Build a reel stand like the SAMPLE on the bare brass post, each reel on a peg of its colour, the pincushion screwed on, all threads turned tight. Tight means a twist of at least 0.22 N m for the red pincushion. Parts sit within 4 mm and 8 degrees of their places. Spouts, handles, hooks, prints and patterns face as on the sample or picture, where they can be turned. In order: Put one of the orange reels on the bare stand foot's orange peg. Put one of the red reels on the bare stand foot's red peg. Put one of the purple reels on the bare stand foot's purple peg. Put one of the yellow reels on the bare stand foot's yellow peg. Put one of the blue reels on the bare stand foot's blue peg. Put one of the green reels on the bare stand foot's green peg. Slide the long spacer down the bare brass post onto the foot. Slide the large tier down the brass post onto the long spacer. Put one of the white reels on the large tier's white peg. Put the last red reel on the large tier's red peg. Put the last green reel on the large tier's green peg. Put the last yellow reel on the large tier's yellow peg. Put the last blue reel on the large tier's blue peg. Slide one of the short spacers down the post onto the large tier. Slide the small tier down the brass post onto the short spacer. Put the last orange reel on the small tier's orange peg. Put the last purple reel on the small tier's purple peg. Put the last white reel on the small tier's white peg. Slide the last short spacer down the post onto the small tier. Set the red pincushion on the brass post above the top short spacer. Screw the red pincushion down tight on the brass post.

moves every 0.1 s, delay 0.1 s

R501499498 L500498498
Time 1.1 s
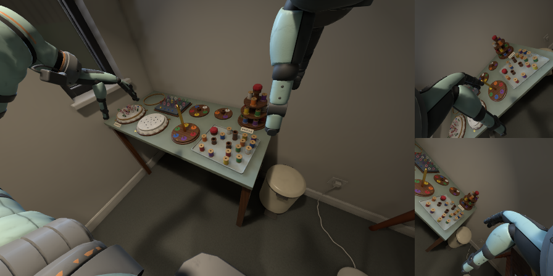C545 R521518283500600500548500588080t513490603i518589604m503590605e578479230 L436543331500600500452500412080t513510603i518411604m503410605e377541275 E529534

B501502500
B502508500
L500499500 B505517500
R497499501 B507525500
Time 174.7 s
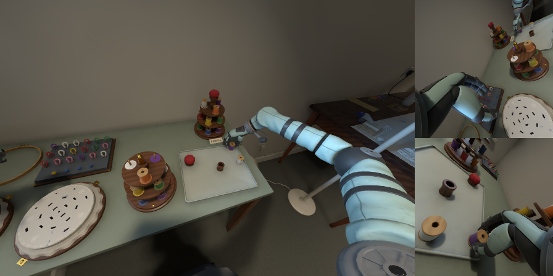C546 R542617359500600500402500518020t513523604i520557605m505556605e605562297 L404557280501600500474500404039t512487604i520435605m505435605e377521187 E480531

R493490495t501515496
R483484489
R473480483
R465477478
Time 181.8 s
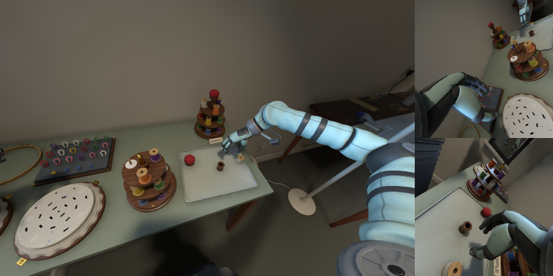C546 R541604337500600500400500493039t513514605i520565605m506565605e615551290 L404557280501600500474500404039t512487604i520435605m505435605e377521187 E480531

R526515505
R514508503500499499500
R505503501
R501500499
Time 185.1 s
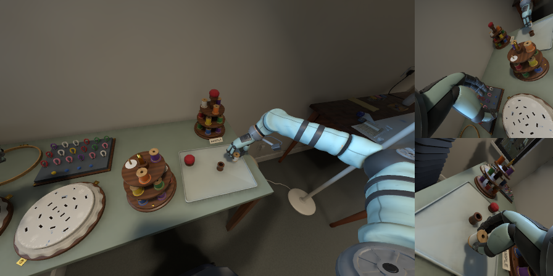C546 R540608336500600500401500488020t512523604i521556606m506556605e614554290 L404557280501600500474500404039t512487604i520435605m505435605e377521187 E480531

R458468488500493501500
R458469488500493500500
R457470489500492500500
R456470490500492501500
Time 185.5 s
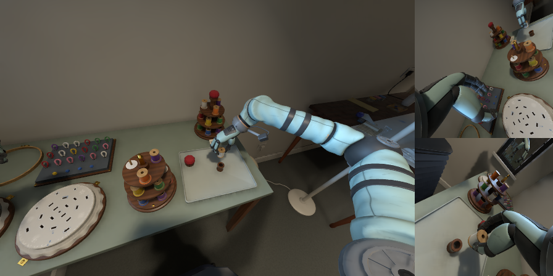C545 R519594331500600500403500476020t512523604i521556606m506556605e602552301 L404558280501600500474500404039t512487604i520435605m505435605e377521187 E480531

R456472489500492501500
R456473489500492501500
R455473489500492501500
R454474489500492500500
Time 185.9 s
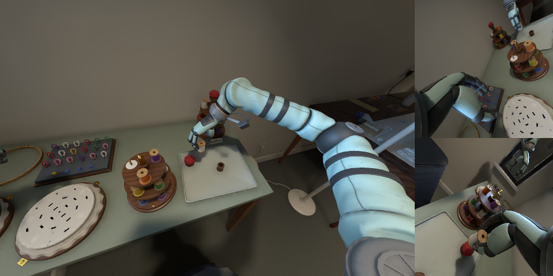C545 R499582326500600500407500464020t512523604i521556606m506556605e586550310 L404558280501600500474500404039t512487604i520435605m505435605e377521187 E480531

R454476489500493500500
R454478489500493501500
R453481488501492501500
R452484486501492501500
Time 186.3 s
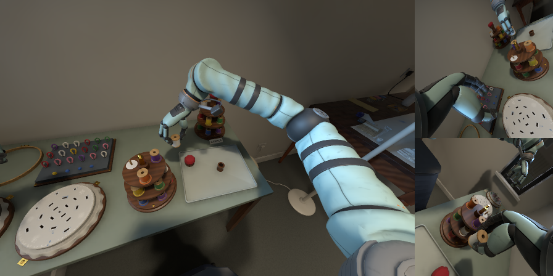C545 R477573322500600500412500453020t512523604i521556606m506556605e565546315 L404558280501600500474500404039t512487604i520435605m505435605e377521187 E480531

R452490483500494501500
R454497480500495501500
R459506476500495501500t503516495i498491497
R466512474501496501500
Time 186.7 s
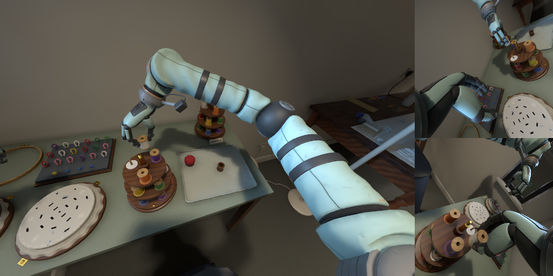C545 R457572313501600499416500445020t513523604i521556605m506556605e544545314 L404558280501600500474500404039t512487604i520435605m505435605e378521187 E480531

R479511480
R492506488500499501500
R499502494
hold
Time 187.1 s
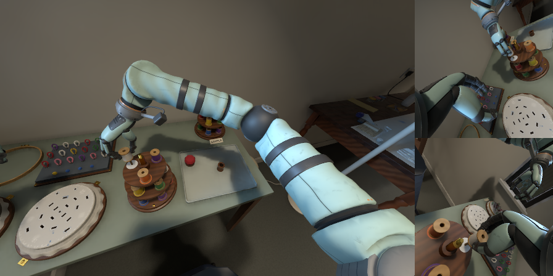C545 R451576307500600500418500443020t513523604i520556605m506556605e539547313 L404558280501600500474500404039t512487604i520435605m505435605e378521187 E480531

hold
R501499500
hold
R503500501
R504502502
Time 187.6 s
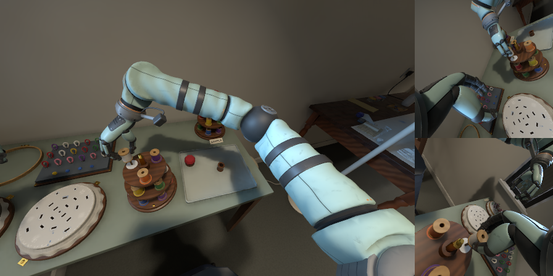C545 R451576307500600500418500443020t513523604i520556605m506556605e539547313 L404558280501600500474500404039t512487604i520435605m505435605e377521187 E480531

R503503501
R501504499
R501504499
R501504499
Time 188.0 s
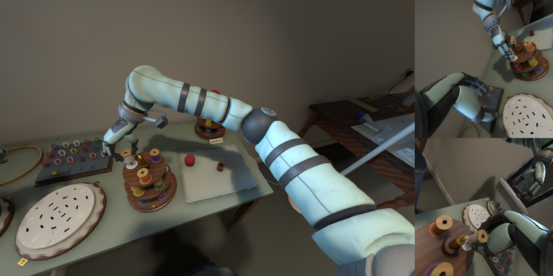C545 R451578308500600500418500443020t513523604i520556605m506556605e539548313 L404558280501600500474500404039t512487604i520435605m505435605e377521187 E480531

R501504499
R502504499
R502504499
R501504500
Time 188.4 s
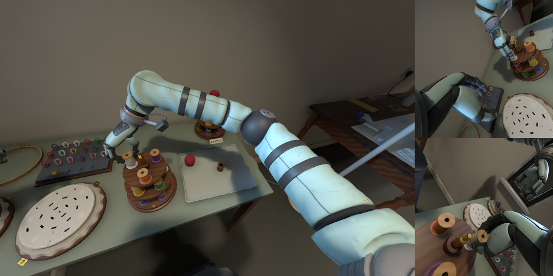C545 R451581308500600500418500443020t513523604i520556605m506556605e540550313 L404558280501600500474500404039t512487604i520435605m505435605e377521187 E480531

R501504500t501509498i499495499m500496499
R501504499t500501500i500499500m500499500
R501503499t500499500i500501500m500501500
R502501499t500499500i500502500m500502500
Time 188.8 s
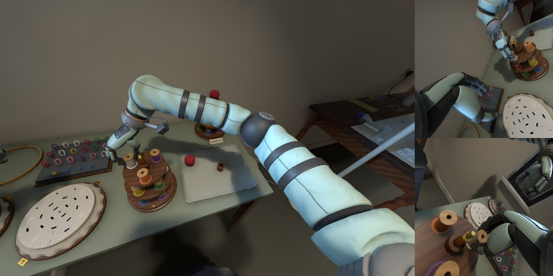C545 R451583308500600500418500443022t513522605i520557606m506556605e540552313 L404558280501600500474500404039t512487604i520435605m505435605e377521187 E480531

Rt500499500i500502500m500502500
Rt500498500i500503500m500503500
Rt500492500i500507500m500507500
Rm500507500
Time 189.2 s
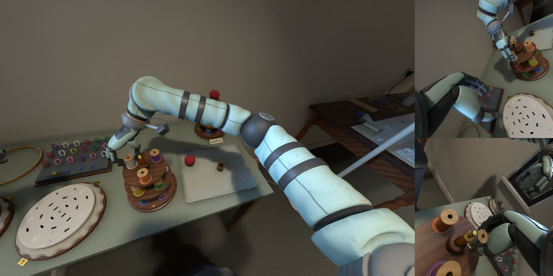C545 R451584308500600500418500443027t513520605i521560606m506560605e540552313 L404558280501600500474500404039t512487604i520435605m505435605e377521187 E480531

hold
R502498499
hold
hold
hold
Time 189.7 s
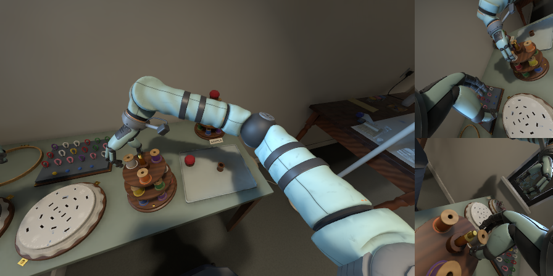C545 R451583308500600500418500443039t513513605i521565606m506566605e540552313 L404558280501600500474500404039t512487604i520435605m505435605e377521187 E480531

R502494500500502500500
R502489501499504500500e502492502
R504480503497507500500e505486503
R509472505496511500500e510484503
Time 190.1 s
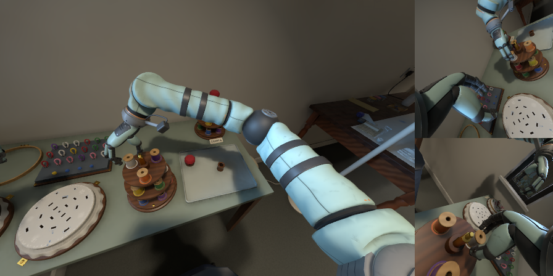C546 R452578308500600498414499448039t513513605i521565606m506566605e542548313 L404557280501600500474500404039t512487604i520435605m505435605e378521187 E480531

R519474509496513500500
R529482512495514500500
R539494515494514500500
R546504517495514500500
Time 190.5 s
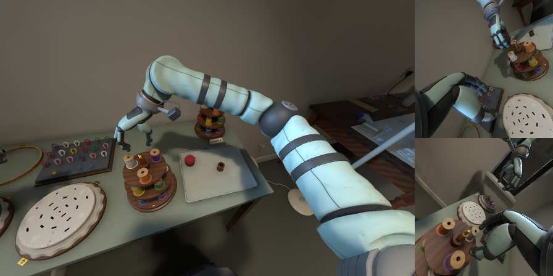C545 R461571313499600491406496465039t513513605i521565606m506566605e551544315 L404557280501600500474500404039t512487604i520435605m505435605e378521187 E480531

R548512516495514499500
R547516515494515499500
R546518514494515499500
R546521512495514499500
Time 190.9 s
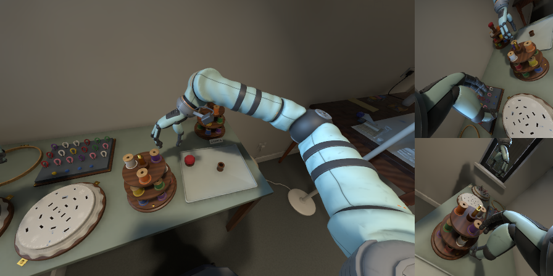C546 R484579320496598483401495491039t513513605i521565606m506566605e578548313 L404557280501600500474500404039t512487604i520435605m505435605e377521187 E480531

R545523512495514499500
R544525512495514499500
R543526512495514499500
R542526511495514499500
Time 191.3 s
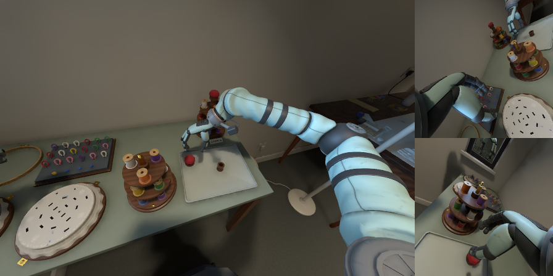C546 R503590326493597477401496513039t513513605i521565606m506566605e596552305 L404557280501600500474500404039t512487604i520435605m505435605e377521187 E480531

R542528510495514499500
R541529510495514500500e526501481
R538529509495513500500
R534527508496512499500
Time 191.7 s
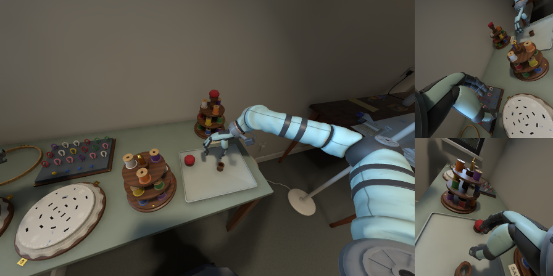C546 R520603331487595471406498534039t513513605i521565606m506566605e608553296 L404557280501600500474500404039t512487604i520435605m505435605e377521187 E480531

R524520506497509499500
R514511503498505499500
R506504500
hold
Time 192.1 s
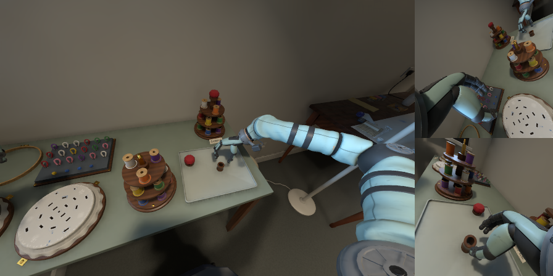C546 R528610332485594469410500543039t513513605i521565606m506566605e611553293 L404557280501600500474500404039t512487604i520435605m505435605e377521187 E480531

hold
hold
R500499499
hold
R499499499
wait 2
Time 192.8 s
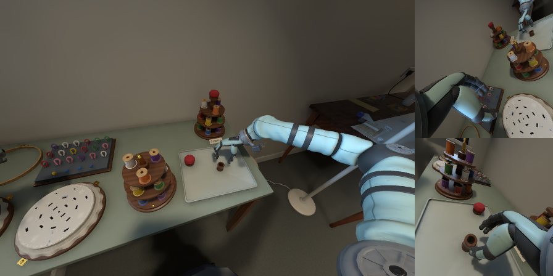C546 R527610332486594469409500542039t513513605i521565606m506566605e611554293 L404557280501600500474500404039t512487604i520435605m505435605e377521187 E480531

R500499499
hold
R500500499
R499505497
R498510494t500504500i499496500m500497500
R497512494501501501500t500506500i499494500m500495500
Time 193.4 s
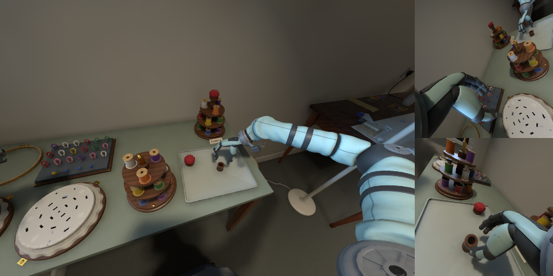C546 R527612332486594469409500542039t513513605i520565606m506566605e611555293 L404557280501600500474500404039t512487604i520435605m505435605e377521187 E480531

R498513494i500494500m500495500
R499510495500500500500t499505500i500494500m500494500
R499505497t499504500i500494500m500494500
R499502498t500504500i500494500m500494500
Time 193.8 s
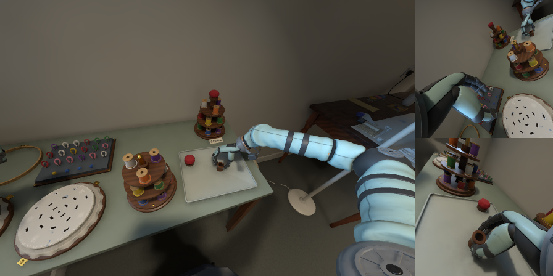C546 R526617330485594469410499543027t513519605i520558606m506560606e611557293 L404557280501600500474500404039t512487604i520435605m505435605e377521187 E480531

Rt500499500i500499500m500494500
Rt501505499i500497499m500498499
Rt501512497i499494498m500497498
Rt501519495i499492497m499495497
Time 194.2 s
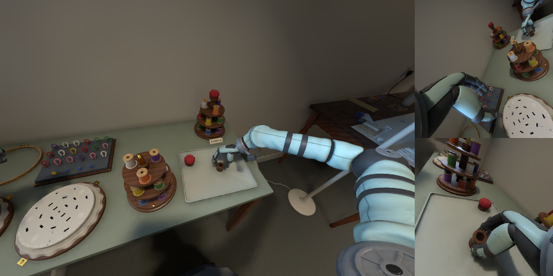C546 R526618330485594469410500543024t513518605i520556606m506555606e611558293 L404557280501600500474500404039t512487604i520435605m505435605e377521187 E480531

Ri499492497m499494497
Rt502518495i499491497
Rm500493498
hold
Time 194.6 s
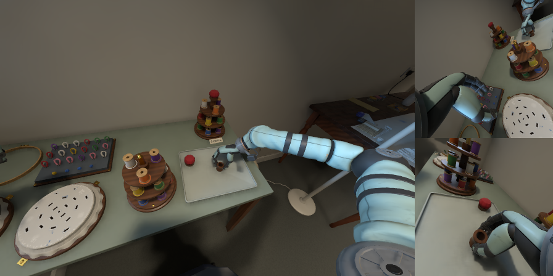C546 R526618329485594469410500543021t512521604i521555605m505555605e611558293 L404557280501600500474500404039t512487604i520435605m505435605e377521187 E480531

R501498499
hold
hold
R499495499500501500500
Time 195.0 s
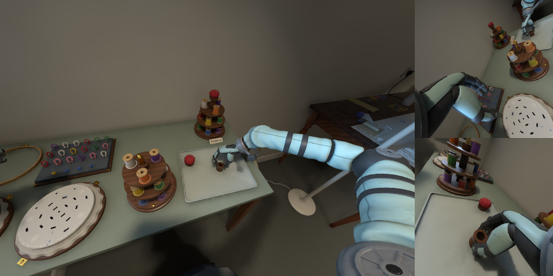C546 R526618329485594469410500543021t512521604i521555605m505555605e611558293 L404557280501600500474500404039t512487604i520435605m505435605e377521187 E480531

R495490497
R487483494500502500500
R478476491500503500500
R471470489500504500500
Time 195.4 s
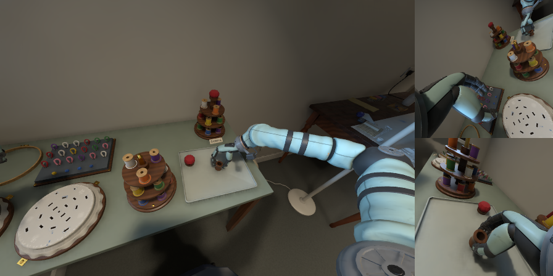C546 R523614328484594470411500545021t512521604i521555605m505555605e611556294 L404557280501600500474500404039t512487604i520435605m505435605e377521187 E480531

R466468487500505500500
R464466486500507501500
R465465486500508501500
R466465486500507500500
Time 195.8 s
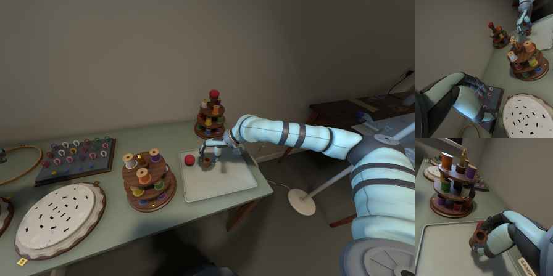C546 R509601323482594471414500552021t512521604i521555605m505555605e605551299 L404557280501600500474500404039t512487604i520435605m505435605e377521187 E480531

R467464486500508500500
R467463487500508501500
R468462487499508501500
R468462487499508501500
